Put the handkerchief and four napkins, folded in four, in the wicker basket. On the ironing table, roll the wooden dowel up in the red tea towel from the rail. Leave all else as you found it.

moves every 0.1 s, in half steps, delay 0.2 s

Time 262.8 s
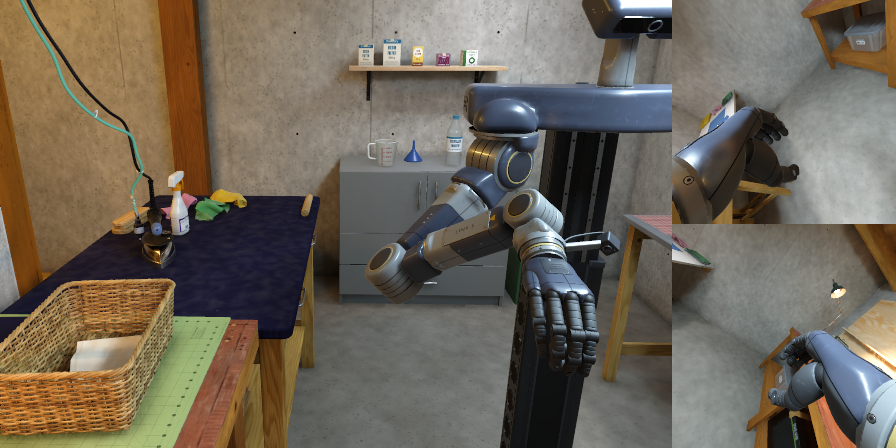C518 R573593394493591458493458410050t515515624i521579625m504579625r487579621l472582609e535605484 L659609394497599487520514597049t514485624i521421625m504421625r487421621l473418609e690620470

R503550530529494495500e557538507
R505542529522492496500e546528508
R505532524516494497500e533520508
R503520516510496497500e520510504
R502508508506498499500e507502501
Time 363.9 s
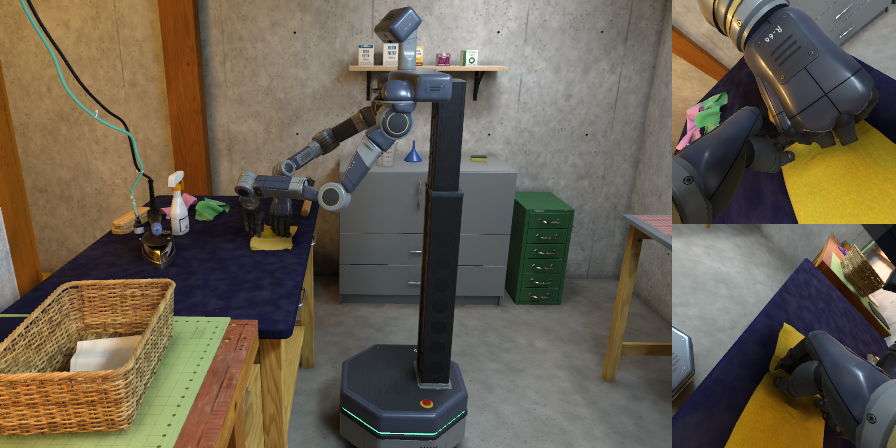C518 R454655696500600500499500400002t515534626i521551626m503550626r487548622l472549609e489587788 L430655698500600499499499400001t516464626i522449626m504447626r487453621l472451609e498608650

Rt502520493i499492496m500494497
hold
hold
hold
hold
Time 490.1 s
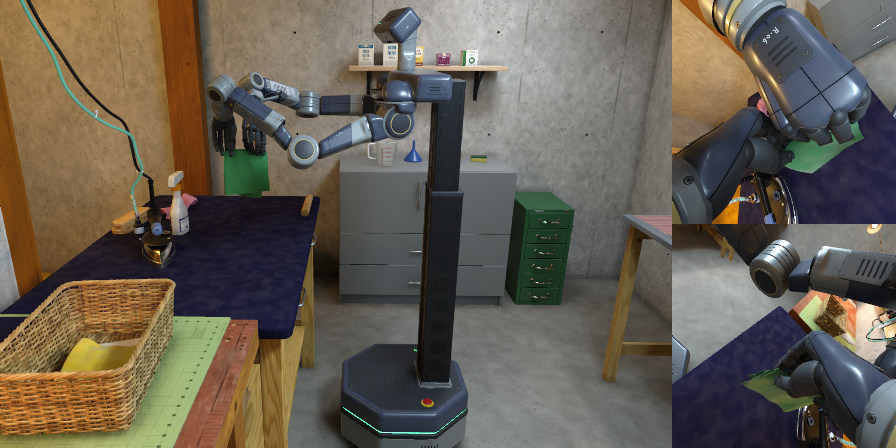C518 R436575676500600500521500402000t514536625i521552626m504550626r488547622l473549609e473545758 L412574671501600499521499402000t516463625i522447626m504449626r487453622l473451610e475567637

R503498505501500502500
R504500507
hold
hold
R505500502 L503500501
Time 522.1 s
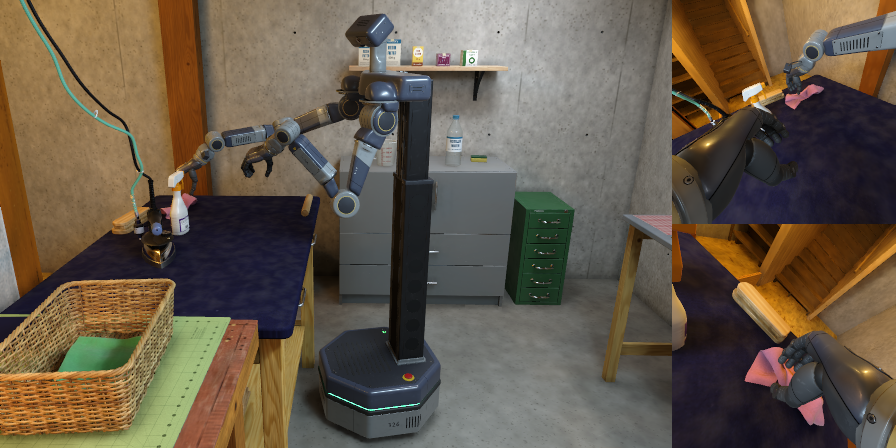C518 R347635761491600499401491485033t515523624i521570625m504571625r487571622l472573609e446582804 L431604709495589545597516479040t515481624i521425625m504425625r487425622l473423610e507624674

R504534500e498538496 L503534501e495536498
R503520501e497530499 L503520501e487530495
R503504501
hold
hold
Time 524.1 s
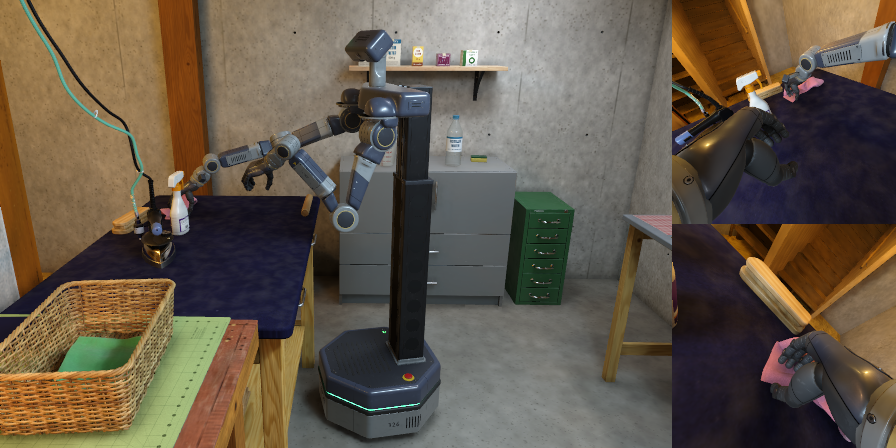C518 R343655759491600499401491485033t515523624i521570625m504571625r487571622l472573609e445590791 L431613709495589545597516479040t515481624i521425625m504425625r487425622l473423610e506632673

hold
R507496501
hold
hold
R504500500
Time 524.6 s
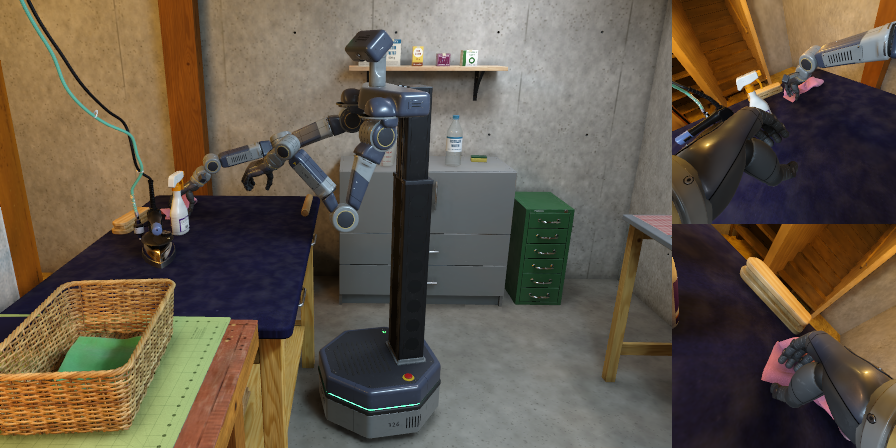C518 R343655759492600499401491485033t515523624i521570625m504571625r487571622l472573609e445591792 L431613709495589545597516479040t515481624i521425625m504425625r487425622l473423610e506632673

R504504500
R504506500
R504508500
hold
hold
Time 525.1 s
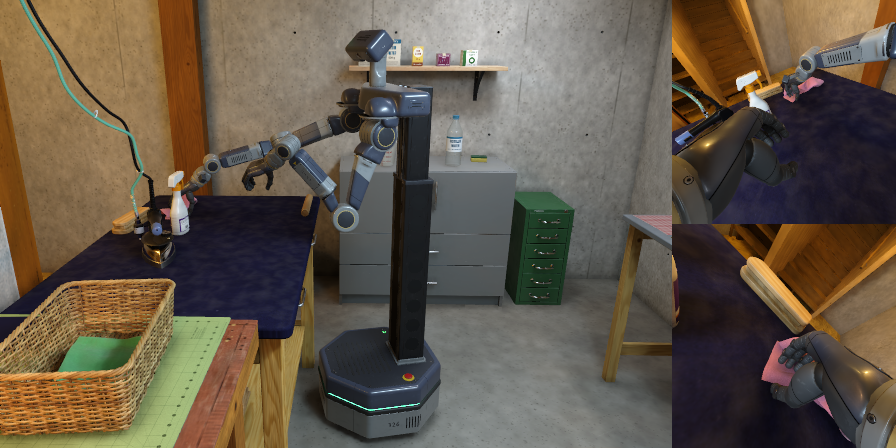C518 R343655759491600499401491485033t515523624i521570625m504571625r487571622l472573609e445590791 L431613709495589545597516479040t515481624i521425625m504425625r487425622l473423610e506632673

hold
R505508502t500503500i500497500m500496500r500496500l500496500
Rt500504500i500496500m500495500r500495500l500495500
Ri500496500m500495500r500495500l500495500
Rt500504500i500496500m500495500r500495500l500495500
Rt500504500i500496500m500495500r500495500l500495500
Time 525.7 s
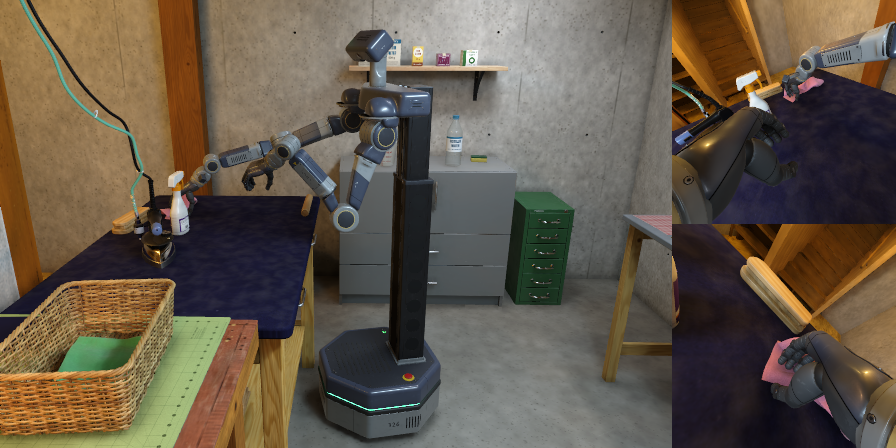C518 R343655759492600499401492485029t515524624i521568625m504567625r487567622l472569609e445590791 L431613708495589545597516479040t515481624i521425625m504425625r487425622l473423610e506632673

Ri500496500m500495500r500495500l500495500
Rt500504500i500496500m500495500r500495500l500494500
Rt500504500i500496500m500495500r500495500l500495500
Rt500504500i500496500m500495500r500495500l500494500
Rt500505500i500496500m500495500r500494500l500494500
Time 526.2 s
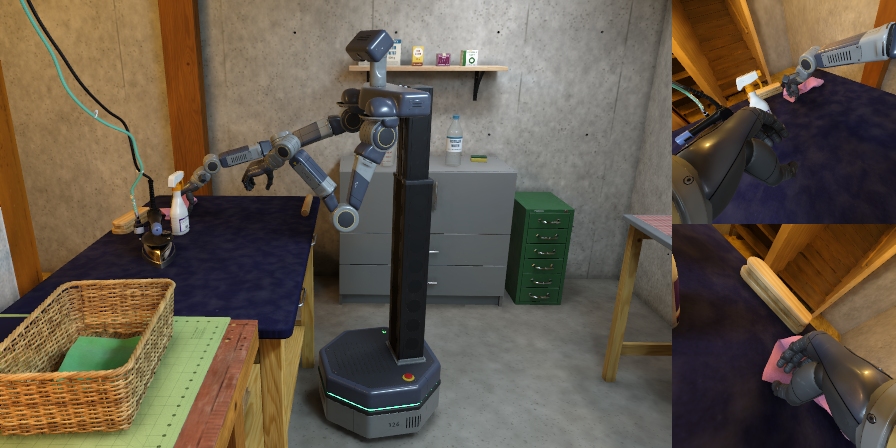C518 R343655759492600499401492485018t515528624i521562625m504560626r487560622l472561609e445590791 L431613708495589545597516479040t515481624i521425625m504425625r487425622l473423610e506632673

Rt500505500i500496500m500494500r500494500l501494500
Rt500505500i500495500m500494500r500494500l501494500
Rt500505500i500495500m500494500r500494500l500494500
Rt500505500i500495500m500494500r500495500
Rt500505500i500495500
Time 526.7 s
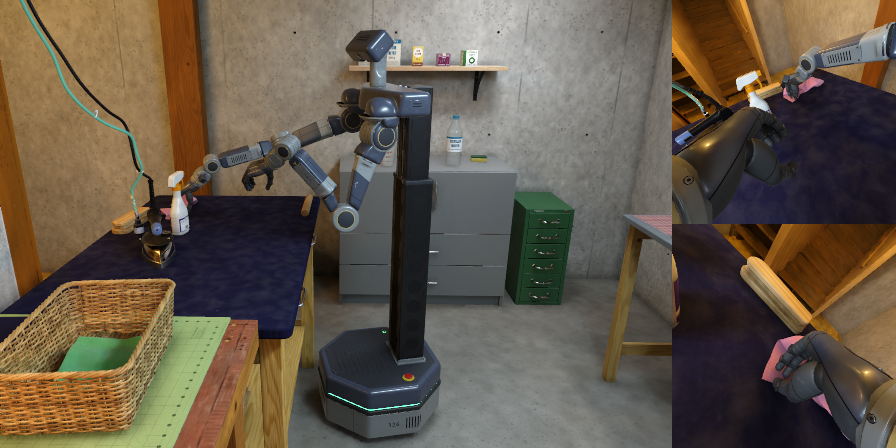C518 R343655759492600499401492485005t515533624i521555625m504552626r487551622l473553610e445590791 L431613708495589545597516479040t515481624i521425625m504425625r487425622l473423610e506632673

Rt500506500i500495499
Rt500506500i500495499
Rt500506500
Rt500507499m500499499
Rt500508499
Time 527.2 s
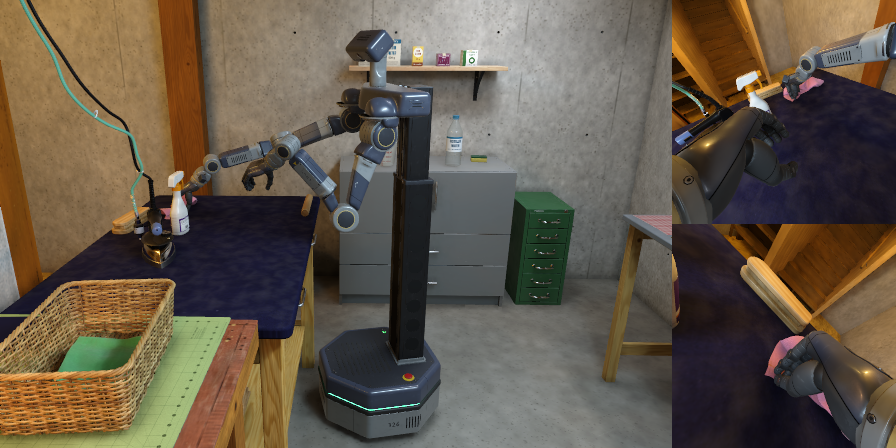C518 R343655759491600499401491485000t515539625i522550625m504547626r487547622l472549609e445590791 L431613708495589545597516479040t515481624i521425625m504425625r487425622l473423610e506632673

Rt501506498i499496499m500498499
Rt501511496i499493497m501497498
Rt502516493i498490496m501495497
Rt502517493
Rt502516494
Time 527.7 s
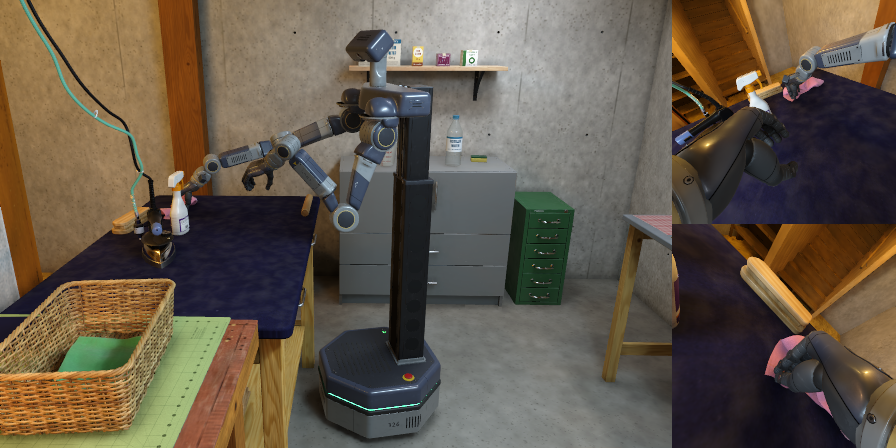C518 R343655759491600499401491485000t514541625i522549625m504547626r487547622l472549609e445591791 L431613708495589545597516479040t515481624i521425625m504425625r487425622l473423610e506632673

Ri499489496
hold
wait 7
R505500502 L501494502
R505488502e501482493 L501482502e500482500
R505468502e501462493 L503466501e502464499
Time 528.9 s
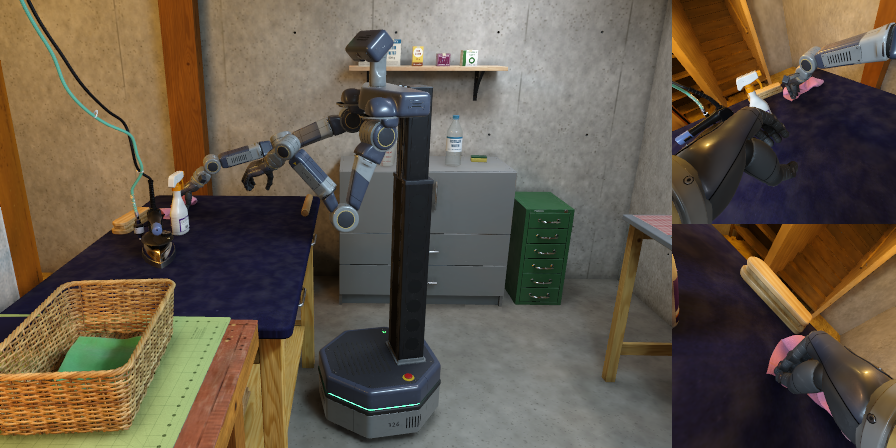C518 R343655759491600499401491485000t514543624i521549625m504547625r487547622l472549609e445591791 L431613708495589545597516479040t515481624i521425625m504425625r487425622l473423610e506632673

R504450500e499454498 L504454500e499454498
R507446501e498458501 L504450500e492456497
R505450502e500460500 L502452499e493456499
R505462502t501501500i500501500m500503500r500504500l500503500e500460491 L502462499e501460502
R504478500e501466484 L503478501e508470503
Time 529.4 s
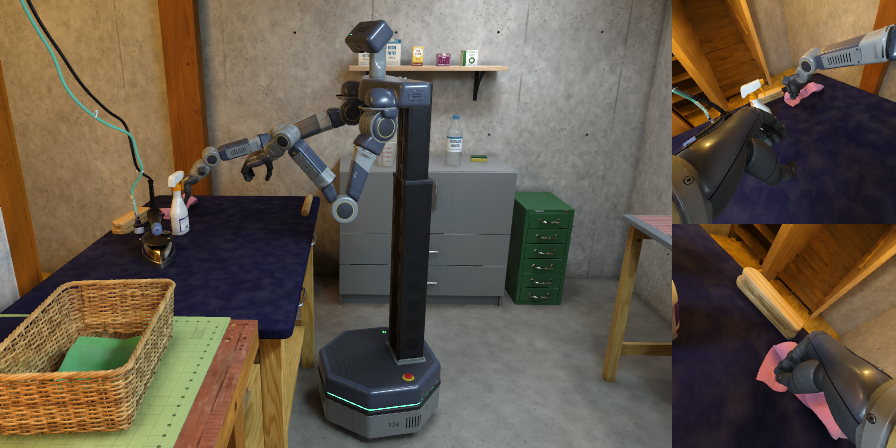C518 R343645759491600499401491485000t514542624i521549625m504547625r487547622l472549609e445580792 L431602709495589545596516479040t515481624i521425625m504425625r487425622l473423610e505621673

Rl500503500
Rt501504499 L502500499
hold
hold
hold
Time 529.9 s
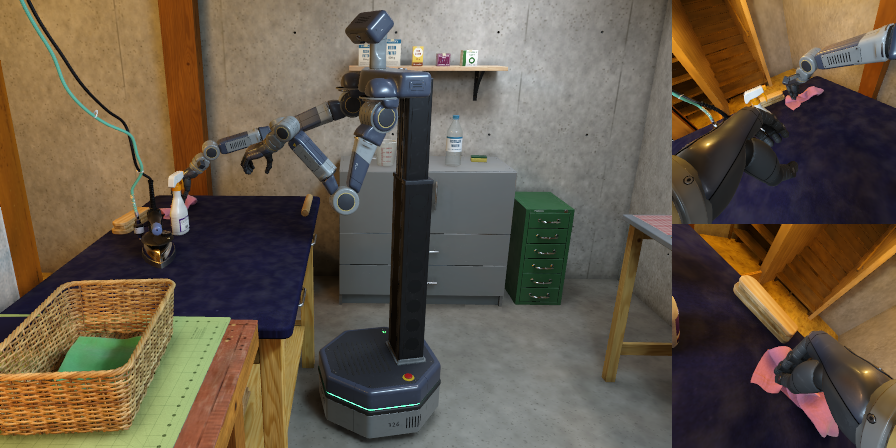C518 R343642759492600499401492485000t514540625i521549625m504550625r487551622l472553609e445576791 L431598708495589545597516479040t515481624i521425625m504425625r487425622l473423610e506617673

hold
Rt501504499
hold
Rt501503499
hold
Ri500502500
hold
hold
hold
hold
hold
Ri501502500
hold
hold
Rt501503499
hold
hold
hold
Rt501503499
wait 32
Ri501503501
hold
Ri500502500
hold
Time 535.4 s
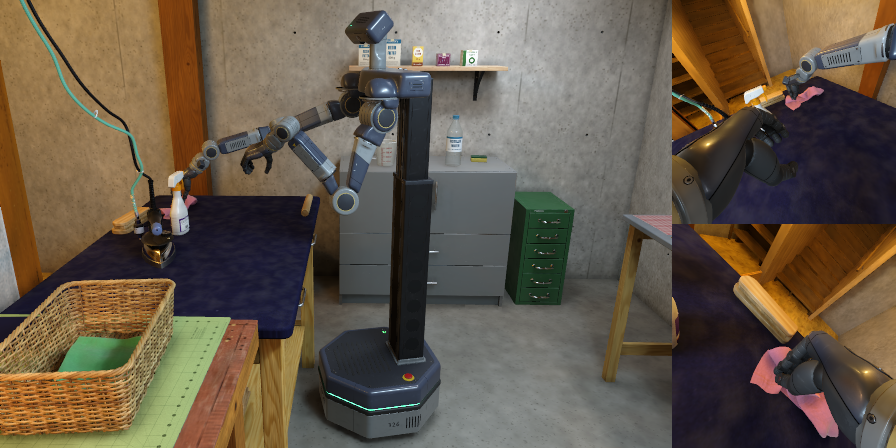C518 R343641759492600499401491485000t514540625i522550625m504550625r487551622l472553609e445576791 L431598708495589545597516479040t515481624i521425625m504425625r487425622l473423610e506617673

hold
R506498504 B500501500
R506498508 B501503500
R505498511 B501505500
R504496513 B501507500
R505496515 B502508500
R507496519 B503510500
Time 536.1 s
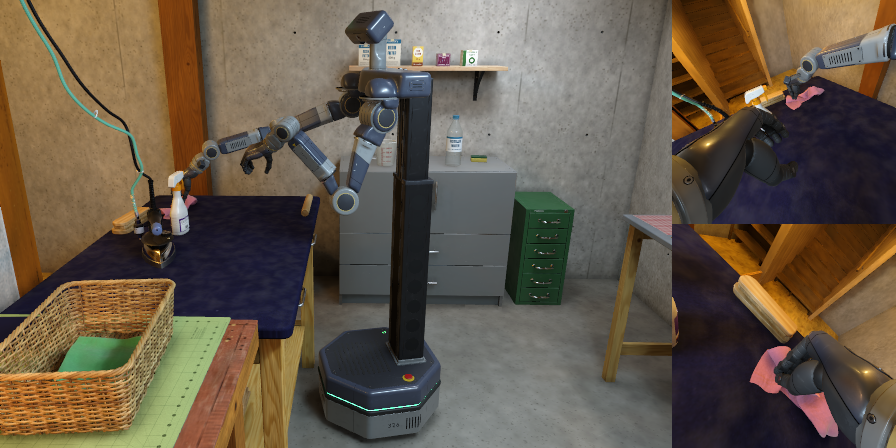C518 R343641759492600499401491485000t514540625i521549625m504550625r487551622l472553609e445576791 L431598707495589545597516479040t515481624i521425625m504425625r487425622l473423610e506617671

R507498523 B503511500
R506500526 B502512500
R506498526 B503513500
R507496528 B503514500
R506498530 B503515500
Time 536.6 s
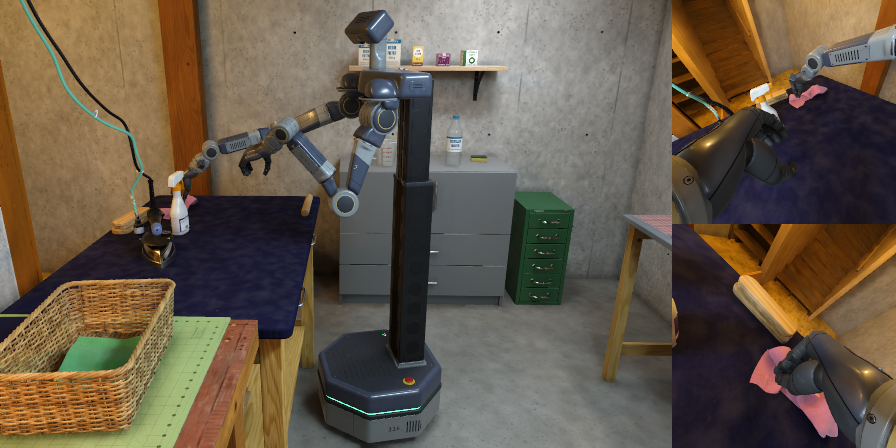C518 R343641759492600499401491485000t514540625i521549625m504550625r487551622l472553609e446578790 L430598701495589545597515479040t515481624i521425625m504425625r487425622l473423610e506617665

R505498529 B503515500
R504496531 B504515500
R504498531 B504515500
R504498531 B503515500
R505498529 B503515500
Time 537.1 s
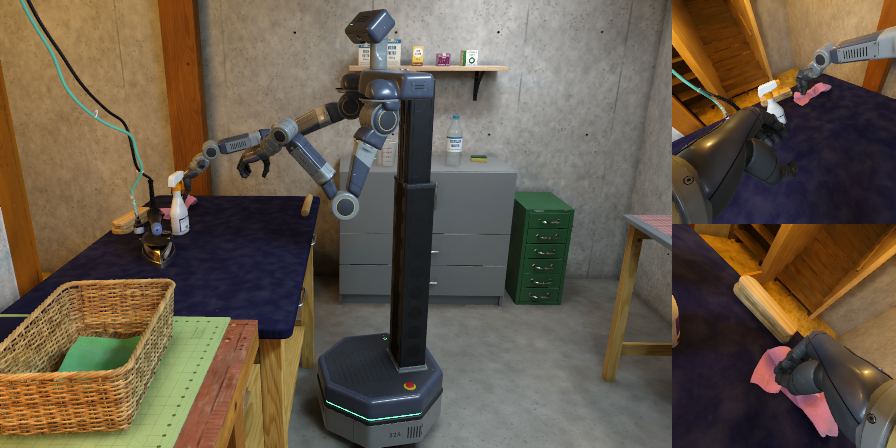C518 R343641759491600499401491485000t514540625i521549625m504550625r487551622l472553609e447579787 L430598692495589545597516479040t515481624i521425625m504425625r487425622l473423610e506617656

R507498528 B503514500
R506498526t500502499 B503513500
R504498522 B502512500
R503498521 B502511500
R505496520t501504498 B502509500
